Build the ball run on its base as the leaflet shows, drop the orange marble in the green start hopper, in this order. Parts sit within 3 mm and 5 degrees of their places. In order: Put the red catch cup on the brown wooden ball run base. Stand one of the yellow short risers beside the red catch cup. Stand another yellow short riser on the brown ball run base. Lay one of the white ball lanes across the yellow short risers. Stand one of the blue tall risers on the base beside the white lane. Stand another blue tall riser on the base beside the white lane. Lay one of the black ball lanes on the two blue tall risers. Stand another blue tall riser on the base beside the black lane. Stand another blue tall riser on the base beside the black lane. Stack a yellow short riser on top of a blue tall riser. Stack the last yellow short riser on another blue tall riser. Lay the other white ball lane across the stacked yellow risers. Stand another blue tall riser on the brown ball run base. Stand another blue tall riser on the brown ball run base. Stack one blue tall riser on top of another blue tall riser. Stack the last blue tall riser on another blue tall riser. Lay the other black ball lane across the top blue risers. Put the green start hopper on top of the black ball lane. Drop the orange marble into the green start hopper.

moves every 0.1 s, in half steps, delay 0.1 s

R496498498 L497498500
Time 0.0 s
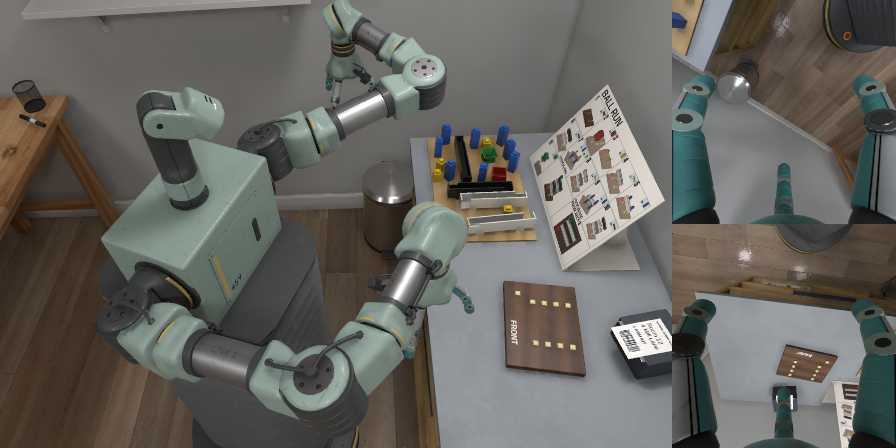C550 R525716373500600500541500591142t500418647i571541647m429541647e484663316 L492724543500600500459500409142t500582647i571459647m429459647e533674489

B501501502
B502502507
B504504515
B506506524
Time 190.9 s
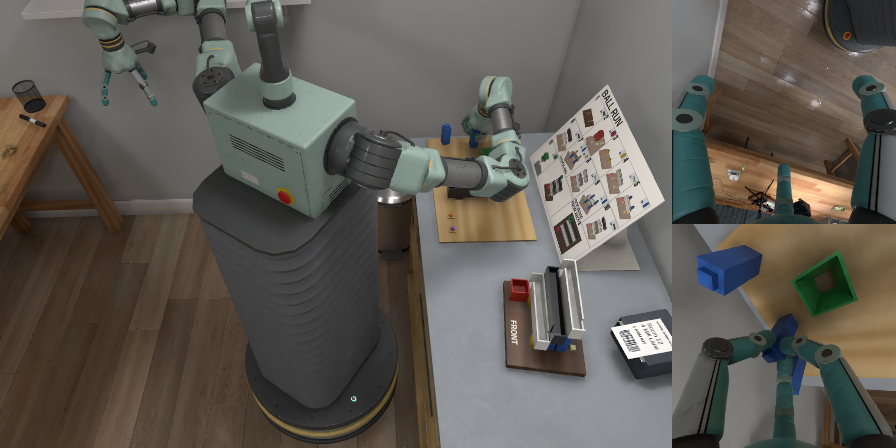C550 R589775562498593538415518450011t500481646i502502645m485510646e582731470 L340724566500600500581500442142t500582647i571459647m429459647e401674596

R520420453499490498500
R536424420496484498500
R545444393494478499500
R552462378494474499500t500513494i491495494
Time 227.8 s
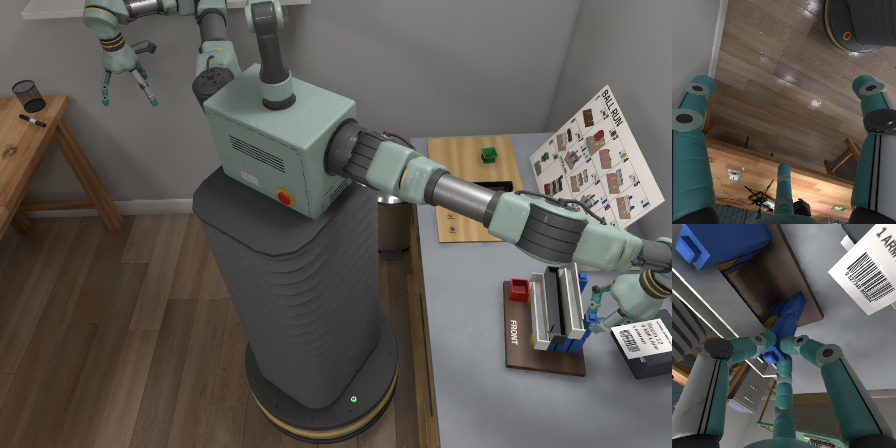C550 R619755388464593506528517406011t500482645i503502645m484510645e575675385 L340724566500600500581500442142t500582647i571459647m429459647e402674596

R492494503
R491498501
R494502499
R496504498
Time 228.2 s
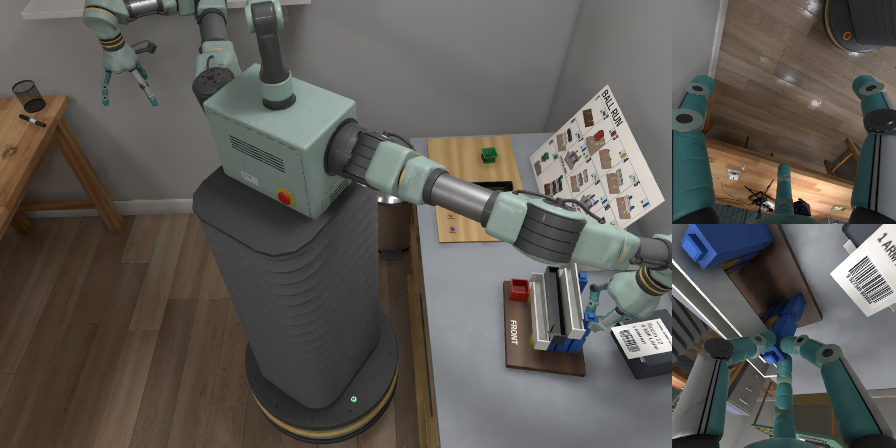C550 R618755389466594505531516406012t500482645i503502645m484510645e573673383 L340724566500600500581500442142t500582647i571459647m429459647e402674596

R499506498
R499508498
R497508500
R497508500
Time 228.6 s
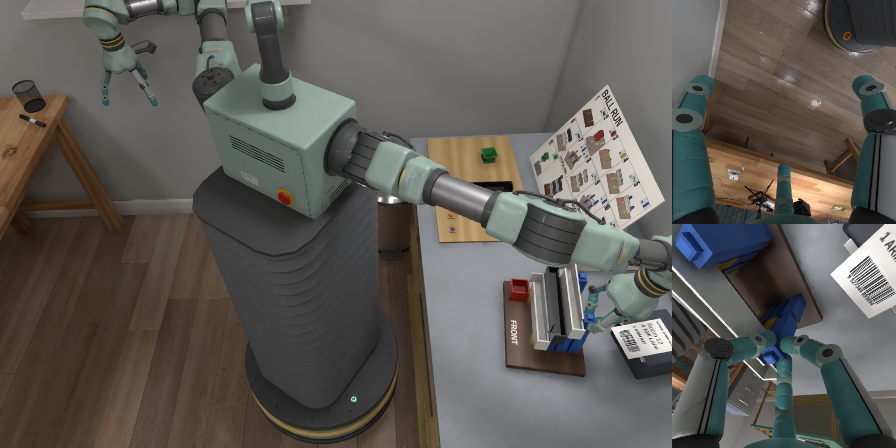C550 R618756389466594505531516406012t500482645i503502645m484510645e573674384 L340724566500600500581500442142t500582647i571459647m429459647e402674596

R497506500
R499504498
hold
R497500500
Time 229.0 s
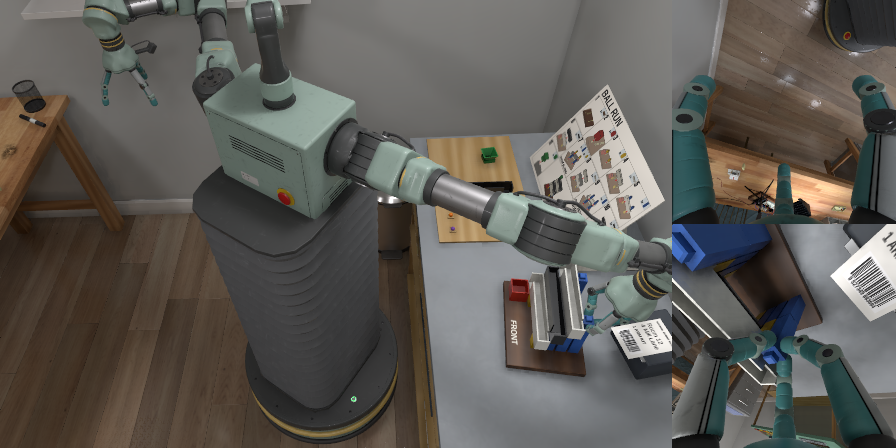C550 R618758389466594505531516406012t500482645i503502645m484510645e574674384 L340724566500600500581500441142t500582647i571459647m429459647e402674596

hold
hold
hold
hold
hold
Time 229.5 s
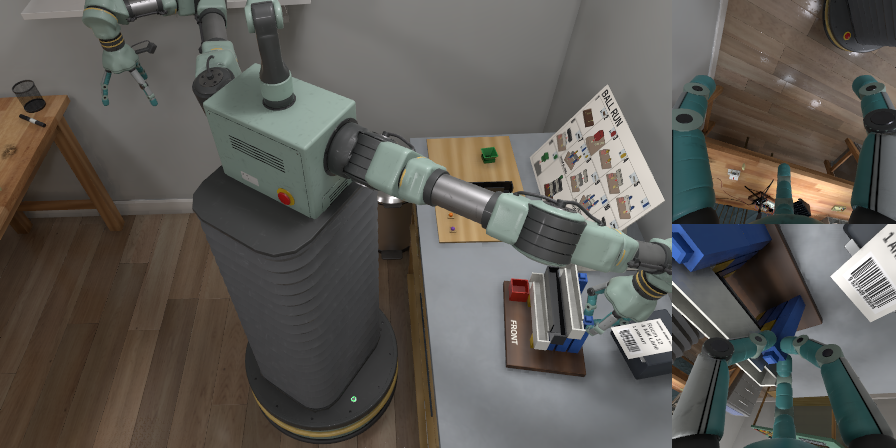C550 R618758389466594505531516406012t500482645i503502645m484510645e574674384 L340724566500600500581500442142t500582647i571459647m429459647e402674596

R497498500
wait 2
Rt500507497i496498497m508493495
R497496500t500501500i499500500m501499500
Rt500499500i501501500m499501500
Rt500497500i502501500m498501500
Rt500496500i504502500m497501500
Rt500493500i510505500m494503500
Rt500494500i516509501m494503500
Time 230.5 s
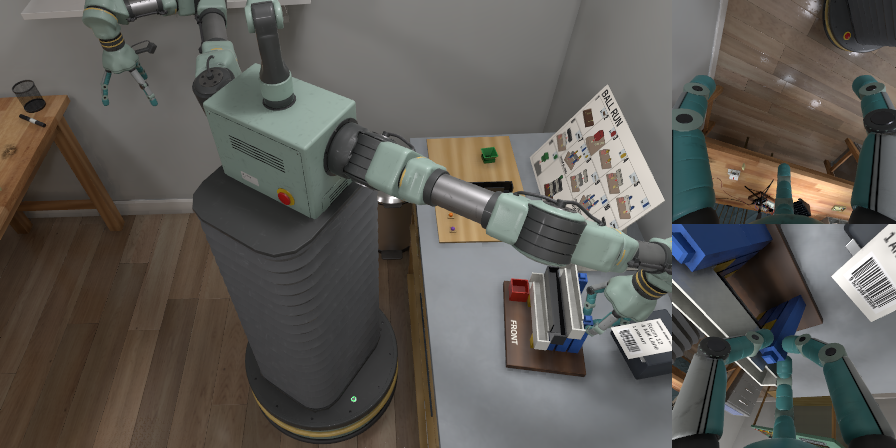C550 R618758389466594505531516406019t500478646i506504645m481512646e573674384 L340724566500600500581500442142t500582647i571459647m429459647e402674596

Rt500497500m497501500
R497492500t500501500i510506501m500499500
R497472500t500501501m501499501
R497444500
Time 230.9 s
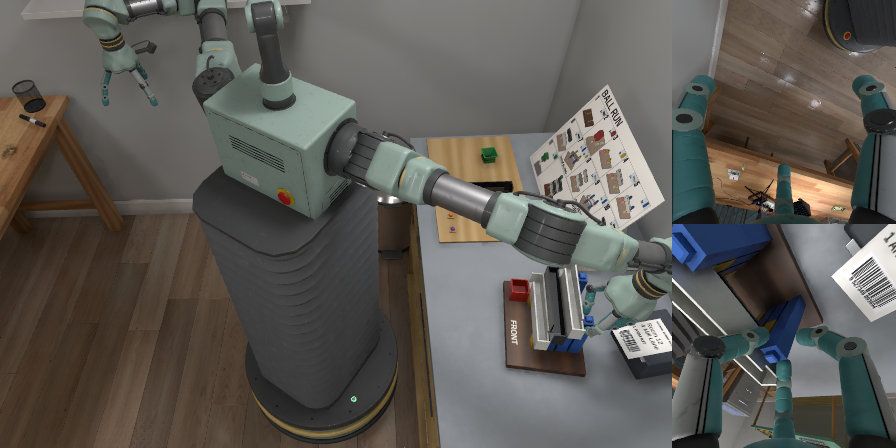C550 R618758389466594505531516406035t500474646i521512646m477513646e573674384 L340724566500600500581500442142t500582647i571459647m429459647e402674596

R497408500
R494388505499500498500
R485396533498502497500
R475424568496506495500
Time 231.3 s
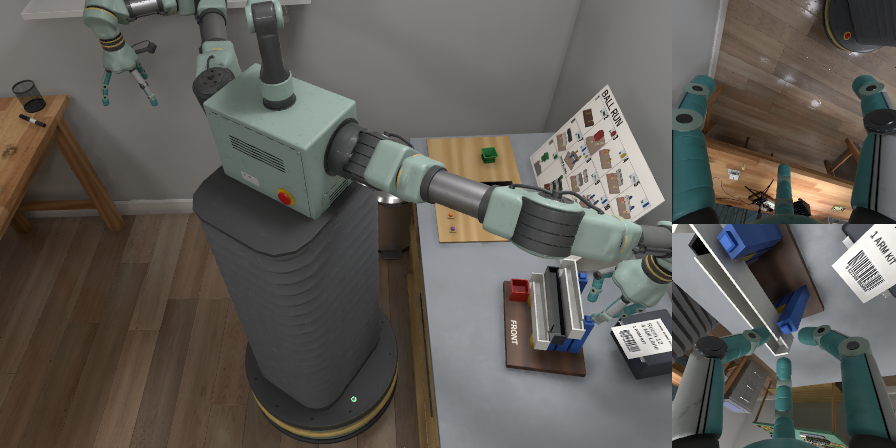C550 R617740391468594504531515406036t500474647i522513646m477513647e569665382 L340724566500600500581500442142t500582647i571459647m429459647e402674596

R467468601497508492500
R462502617496510491500
R460524625496510491500
R459532627496512491500e509528499
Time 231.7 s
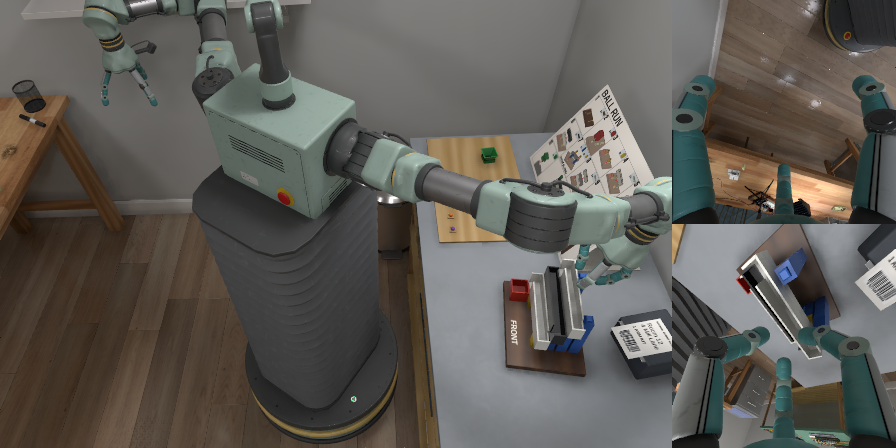C550 R612738407472596503527511404036t500474647i522513646m478513647e566661381 L340724566500600500581500442142t500582647i571459647m429459647e402674596

R460532628499512491500e518538504
R460532628499512491500
R459530627497512490500
R459530627497512490500
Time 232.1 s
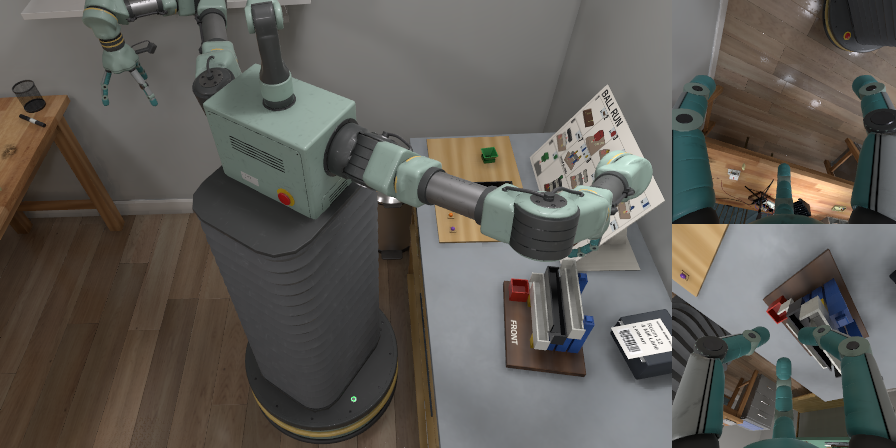C550 R606744429477597502522507403036t500474647i522513646m478513647e569667381 L340724566500600500581500442142t500582647i571459647m429459647e402674596

R457530628497512490500
R460532628499512488500
R459532627497512490500
R459532627497512490500
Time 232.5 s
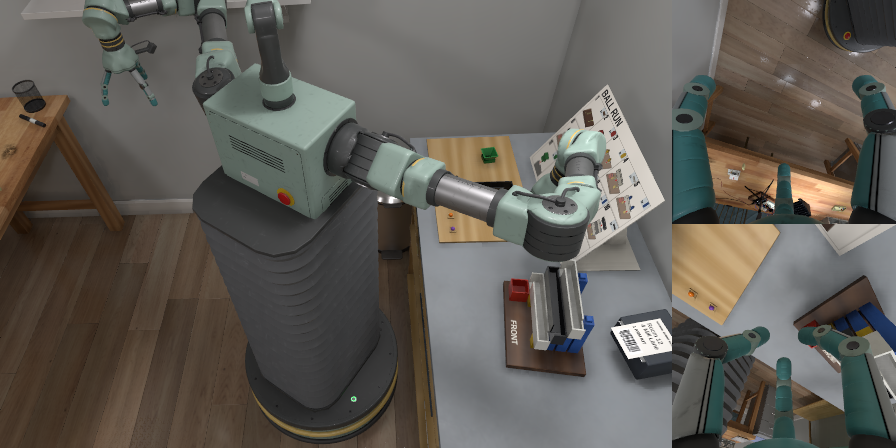C550 R599750452484599502515504401036t500474647i522513646m478513647e577676388 L340724566500600500581500442142t500582647i571459647m429459647e402674596

R459532627497512490500
R459532627499512488500e551606601
R459530627499512488500
R460530628499512488500
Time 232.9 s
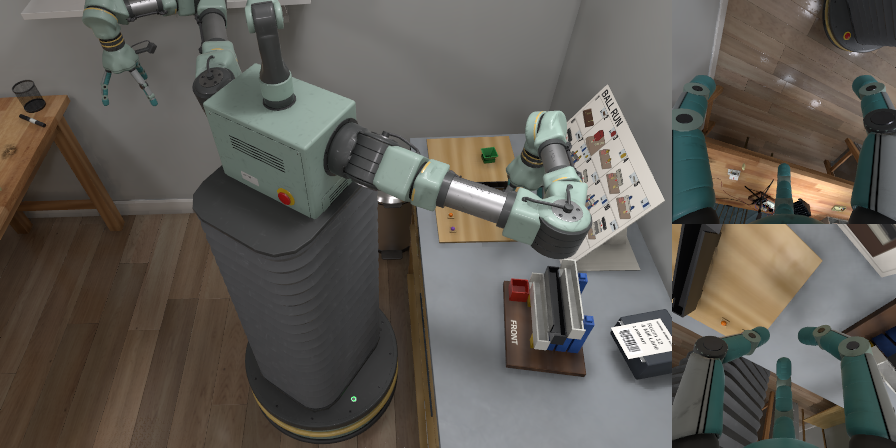C550 R592756474490600501508502400036t500474647i522513646m478513647e587694402 L340724566500600500581500441142t500582647i571459647m429459647e402674596

R459530627499512488500
R459532627500512490500
R460538621499510491500
R465546608499510491500
